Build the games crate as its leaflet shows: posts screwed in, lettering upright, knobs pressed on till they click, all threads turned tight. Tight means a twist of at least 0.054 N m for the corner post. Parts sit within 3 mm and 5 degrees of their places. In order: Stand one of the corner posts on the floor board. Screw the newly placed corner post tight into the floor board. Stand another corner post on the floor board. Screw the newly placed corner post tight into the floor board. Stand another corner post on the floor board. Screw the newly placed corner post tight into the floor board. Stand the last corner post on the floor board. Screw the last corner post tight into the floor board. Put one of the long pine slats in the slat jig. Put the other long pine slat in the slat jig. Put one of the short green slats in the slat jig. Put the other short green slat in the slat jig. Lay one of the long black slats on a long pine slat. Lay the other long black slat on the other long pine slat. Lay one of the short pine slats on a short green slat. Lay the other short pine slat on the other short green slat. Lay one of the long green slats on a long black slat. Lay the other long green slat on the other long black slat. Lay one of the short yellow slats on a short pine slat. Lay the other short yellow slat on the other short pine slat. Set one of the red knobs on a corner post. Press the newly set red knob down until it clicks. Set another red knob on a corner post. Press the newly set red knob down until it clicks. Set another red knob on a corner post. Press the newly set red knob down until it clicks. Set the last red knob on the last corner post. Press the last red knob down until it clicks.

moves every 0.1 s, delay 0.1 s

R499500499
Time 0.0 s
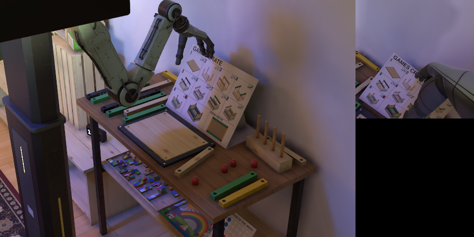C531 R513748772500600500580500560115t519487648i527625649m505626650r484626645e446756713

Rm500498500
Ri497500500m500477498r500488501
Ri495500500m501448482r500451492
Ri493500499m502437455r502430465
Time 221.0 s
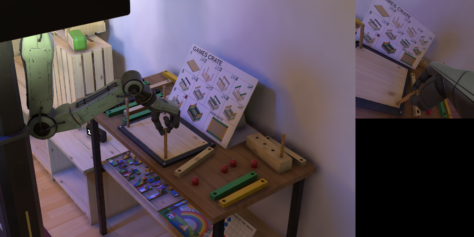C531 R488786695501600500593499536000t517542648i523567650m508554584r487550574e382763669

Rt503498500i499502500
Rt501495500i499505500
Rt500496500i501504500
Rt494499500i505501500
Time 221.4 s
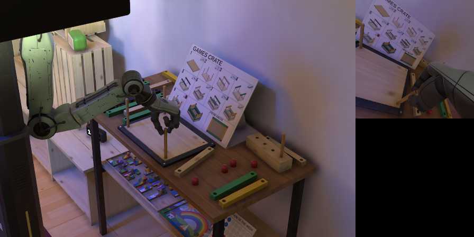C531 R488786695501600500593499536004t520539648i521571650m508554584r487550574e382763669

Rt490503500i510497500
Rt488507500i511494500
Rt492507500i507493500
Rt499507499i501493499
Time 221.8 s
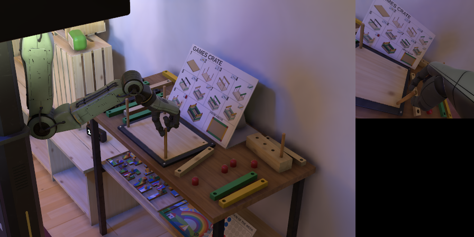C531 R488786695501600500593499536000t508542648i533568650m508554584r487550574e382763669

Rt506508499i496492498
Rt508508499i495492498
Rt508505500i496496499
Rt508504499
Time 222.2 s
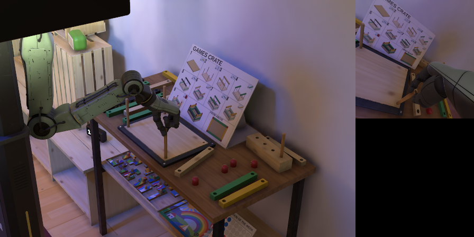C531 R488786695501600500593499536000t509547648i531562650m508554584r487550574e382763669

Ri497496498
Rt509505498
Rt510506498i497496497
Rt510506498i496495497
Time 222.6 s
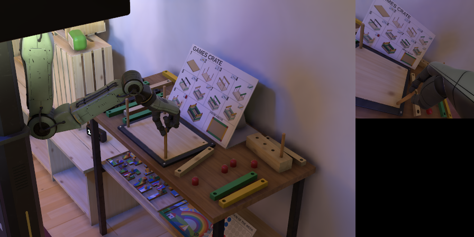C531 R488786695501600500593499536000t512544648i528564650m508554584r487550574e382763669

Rt510507497i496494497
Rt509508497i497493497
Rt508509497
Rt504500500i499501500
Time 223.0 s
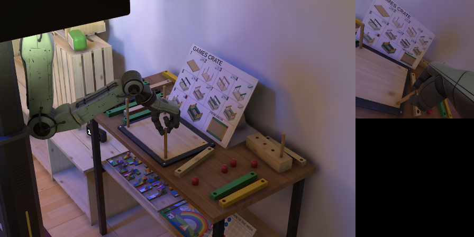C531 R488786695501600500593499536000t518542648i522568650m508554584r487550574e382763669

Rt502496500i499504500
Rt501496500i500504500
Rt496498500i503502500
Rt491501500i508499500
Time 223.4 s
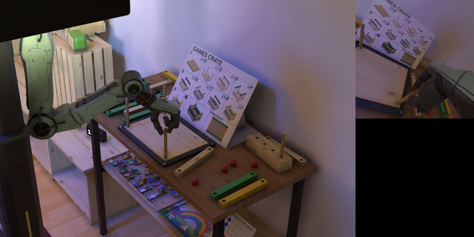C531 R488786695501600500593499536005t520538648i522571650m508554584r487550574e382763669

Rt488505500i511495500
Rt490507500i509494500
Rt496507499i503493499
Rt503508499i498492498
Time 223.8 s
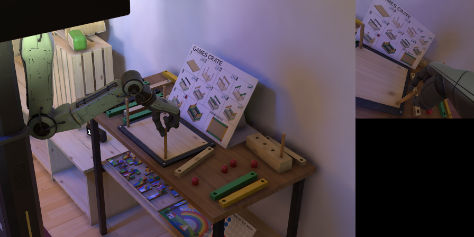C531 R488786695501600500593499536000t507543648i534567650m508554584r487550574e382763669

Rt508509499i495491498
Rt509505500i496495499
hold
R500502500t508504499i497496498
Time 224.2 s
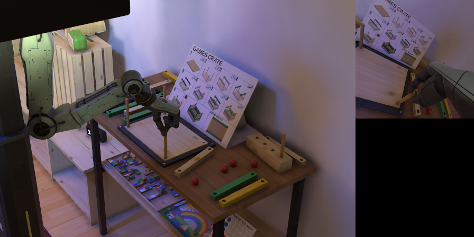C531 R488786695501600500593499536000t510547648i530562650m508554584r487550574e382763669

Rt509505499i497496498
Rt510505498i497496497
Rt510505498i496496498
Rt511506498i496495498
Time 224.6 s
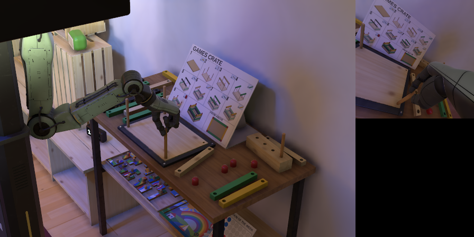C531 R487786695501600500593499536000t511545648i528564649m508554584r487550574e382763669

Rt510507498i496495498
Rt507508497
Rt502507497
Rt499501499i500499499
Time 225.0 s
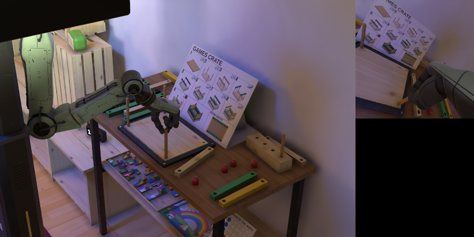C531 R487786696501600500593499536000t523546647i522565649m508554584r487550574e382763669

Rt498494500i499505500
Rt498492501i499508501
hold
Rt498497500
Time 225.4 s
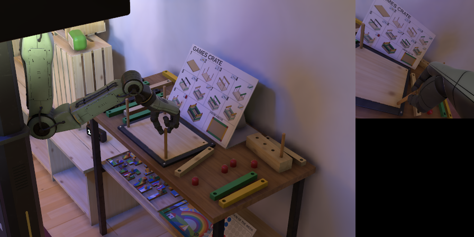C531 R488786695501600500593499536004t521540648i521571650m508554584r487550574e382763669

Ri501501500
hold
Ri499500500
Rt500500501i499501500m500499503r500499503
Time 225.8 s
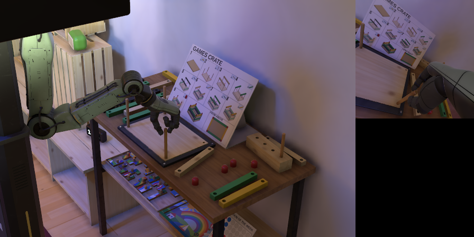C531 R488786695501600500593499536006t520538647i522573650m508554584r487550574e382763669

Rm500498505r500499505
Rt500498501r500499505
R500501500t500501500i500496500
R500500499500500501500t500504500
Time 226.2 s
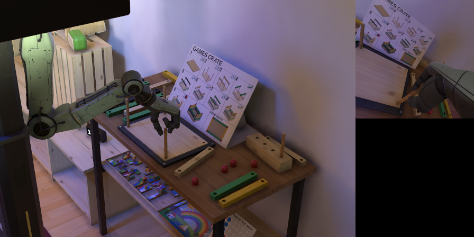C531 R488786695501600500593499536006t520537648i521573650m508552589r487549579e382763669

Ri500496500
Rt500504500i500501500
Rt500503500i500501500
Rt500504500
Rt500503499i501495499r500500499
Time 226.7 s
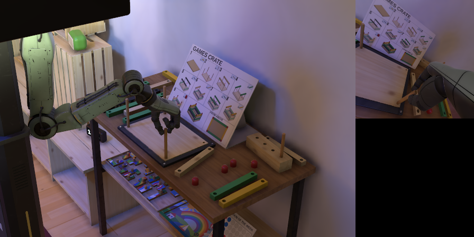C531 R488786695500600500593500536001t520542648i521571650m508552589r487549580e382763669

Rt501509497i502487496m500500497r500500497
R500501500500506500500t501516494i503481493m500499496r500500496
R500501500500513500500t502517494
R500501500500516500500t502517494i503483494m500500496r500500497
